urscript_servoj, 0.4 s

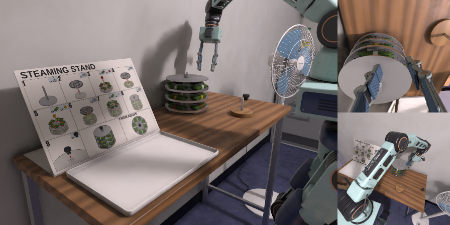R joints 21 51 -16 65 26 80 38, 561 -227 202, -6 31 -95, -98 -20 -1, 52. Torso joints 403. Base. Camera 11 917 379, 53 -79 -31, -83 -56 1
servoj([0.3717, 0.8898, -0.2802, 1.1281, 0.4523, 1.3966, 0.6576])
rq_move(159)
set_torso([0.403])
set_base([0.000, 0.000, 0.0000])

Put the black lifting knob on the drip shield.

servoj([0.4317, 0.8869, -0.3329, 1.2325, 0.3604, 1.2329, 0.3417])
